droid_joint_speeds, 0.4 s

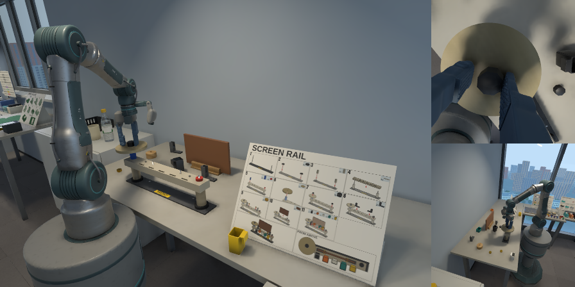R joints -44 3 120 0 57 168, 317 278 190, 0 -1 -100, 84 -55 1, 41. Torso joints 63. Base. Camera -81 -910 588, 55 77 -34, 80 -60 -7

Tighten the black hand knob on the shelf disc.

[0.00, -0.01, -0.02, 0.00, 0.02, 0.00, 0.53, 0.000, 0.000, 0.000, 0.000]
